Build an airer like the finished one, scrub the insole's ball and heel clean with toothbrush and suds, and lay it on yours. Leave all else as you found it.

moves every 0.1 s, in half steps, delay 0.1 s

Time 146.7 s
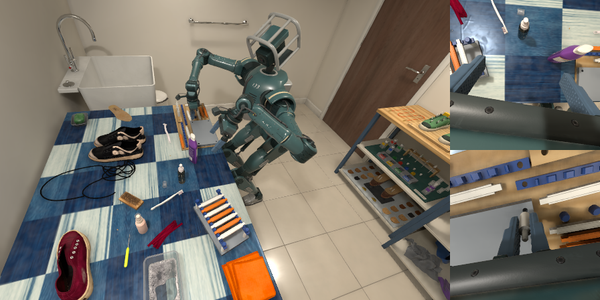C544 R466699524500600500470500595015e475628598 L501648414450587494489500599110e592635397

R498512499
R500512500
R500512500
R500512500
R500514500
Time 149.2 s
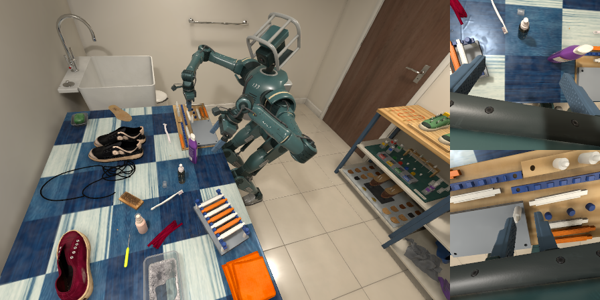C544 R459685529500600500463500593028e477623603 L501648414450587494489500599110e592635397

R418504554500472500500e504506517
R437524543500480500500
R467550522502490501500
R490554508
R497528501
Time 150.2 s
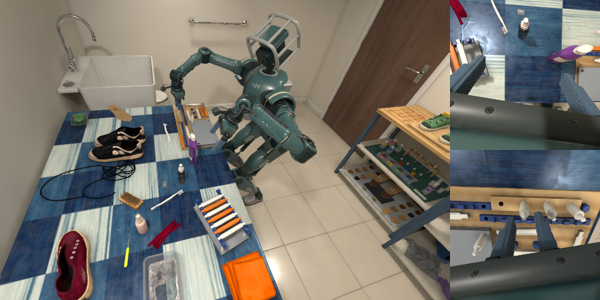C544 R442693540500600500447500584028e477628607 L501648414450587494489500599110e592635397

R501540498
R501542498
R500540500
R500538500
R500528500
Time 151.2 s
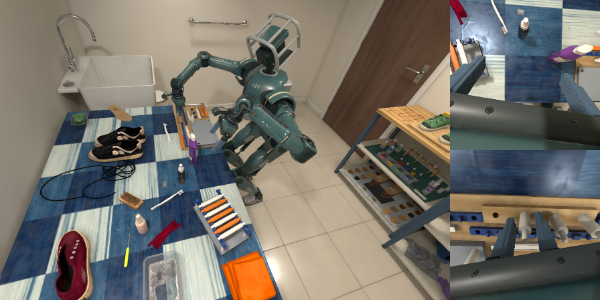C544 R442705540500600500446500584025e476634606 L501648414450587494489500599110e592635397

hold
hold
R501476498500500500494
R503440495
R517432470498496499500
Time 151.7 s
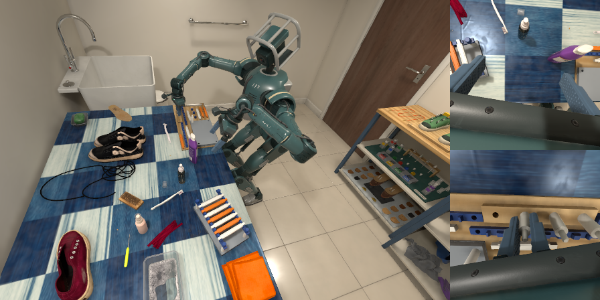C544 R442704540500600500446500584015e476634606 L501648414450587494489500599110e592635397

R538458434500490500500
R554484409500486500500e488482437
R559492400500486500500
R561494401500486500500
R562496400500484500500
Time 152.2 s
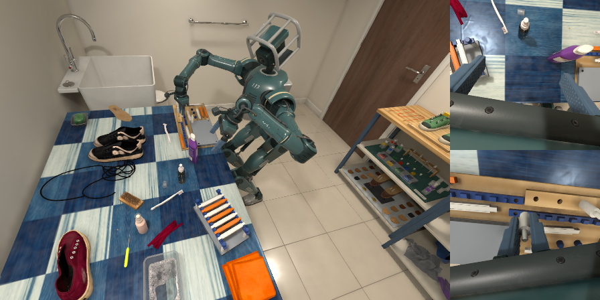C544 R452694523500600500440500580015e474628595 L501648414450587494489500599110e592635397

R561496399498484499500
R561496399498484499500
R559494400498484499500
R559494400500486500500
R559496400500486500500
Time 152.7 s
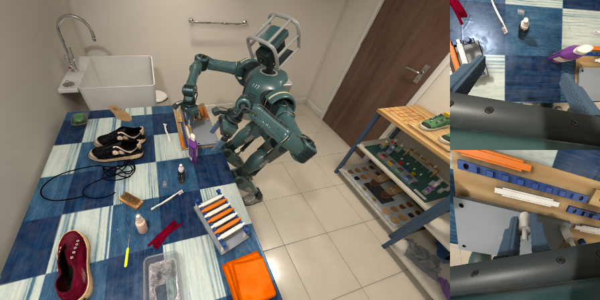C544 R468693497500600500429500570015e475628572 L501648414450587494489500599110e592635397

R561496399499484502500
R551514417499486502500e530506420
R535542442500492500500
R517548470498496499500
R505526489
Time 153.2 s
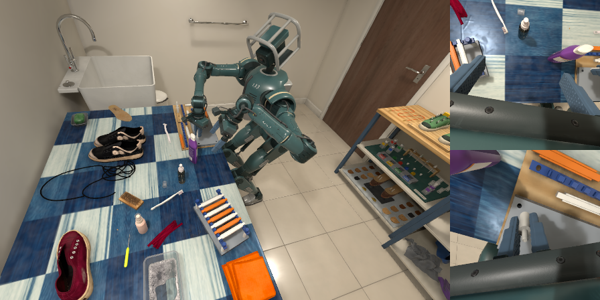C544 R481696475500600501421499562015e481631550 L501648414450587494489500599110e592635397

hold
hold
hold
R502502501
R502508501
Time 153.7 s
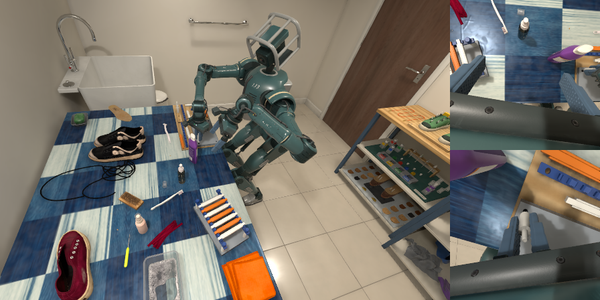C544 R482699474500600500421500561015e482633549 L501648414450587494489500599110e592635397

R501512503
R501512503
R500512500
R500512500
R500512500
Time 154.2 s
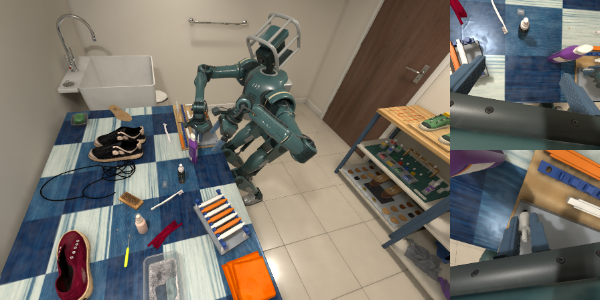C544 R482701474500600500421500561015e482634549 L501648414450587494489500599110e592635397

R500512500
R500512500
R500510500
hold
hold
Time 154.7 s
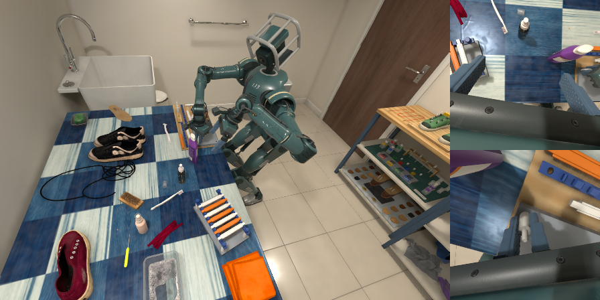C544 R482704474500600500421500561015e482636549 L501648414450587494489500599110e592635397

R500504500500500500510
R500504500500500500509
hold
hold
R500482500
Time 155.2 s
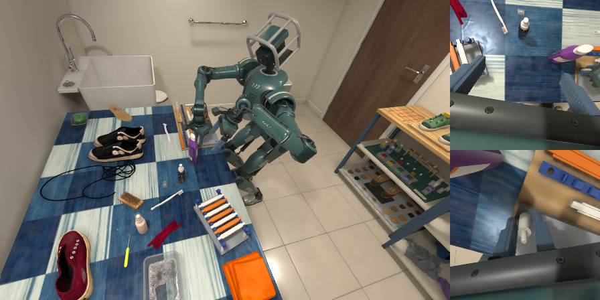C544 R482705474500600500421500561024e482636549 L501648414450587494489500599110e592635397

R500446500
R499414502
R496406507
R484424528500502500504
R464458563500508500500
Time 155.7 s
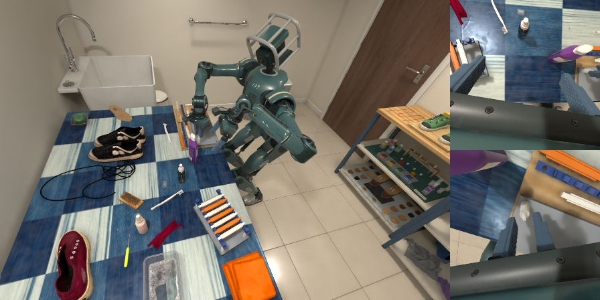C544 R482690475500600500421500561024e481628550 L501648414450587494489500599110e592635397

R449484591501512498500
R442496601501514498500
R444498602500514500500
R444500602502514501500e486492596
R442498601502514501500e494490591
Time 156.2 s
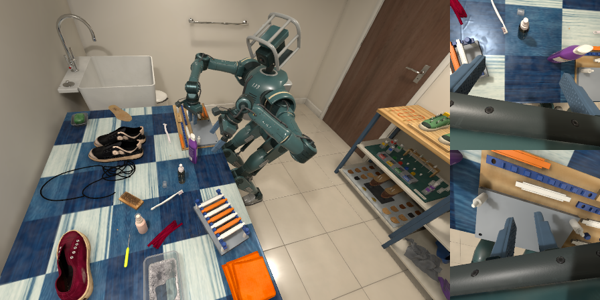C544 R470684496500600499427501569028e475625572 L501648414450587494489500599110e592635397

R442498601501514498500
R444500602501512498500
R444498602500512500500
R444498602502514501500
R442498601502514501500
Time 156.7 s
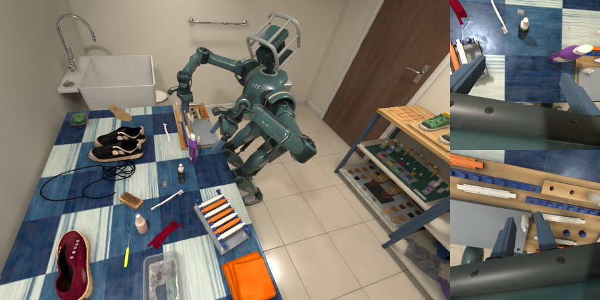C544 R455684522500600499436501577028e475625596 L501648414450587494489500599110e592635397

R442500601502514501500e517500566
R444500602500514500500
R452514586500512500500
R469548556
R485560526503502499500
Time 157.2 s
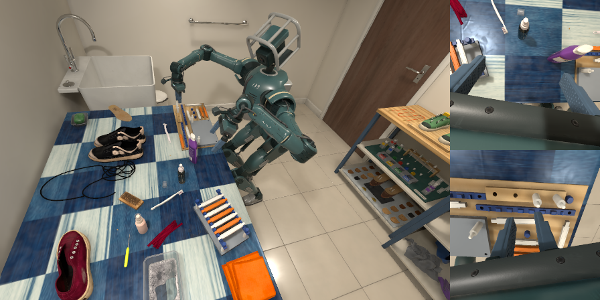C544 R441684548500600499446501584028e480626613 L501648414450587494489500599110e592635397

R496538509
hold
hold
hold
R497516498
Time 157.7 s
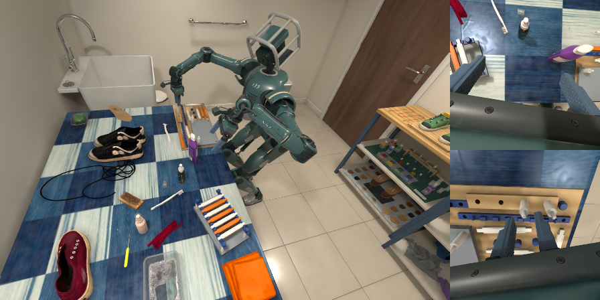C544 R439692551500600500447500585028e480630614 L501648414450587494489500599110e592635397

R495534497
R497544498
R500540500
R500538500
R500536500
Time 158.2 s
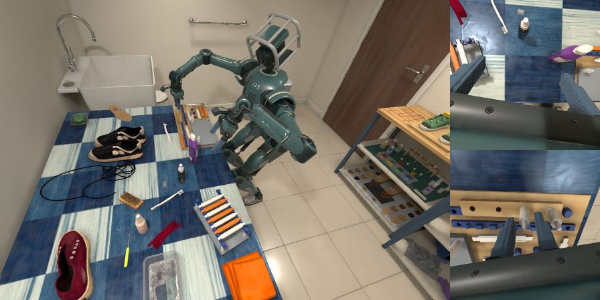C544 R438700551500600500447500585028e479633613 L501648414450587494489500599110e592635397

R500524500
hold
hold
R500500500499500502482
hold
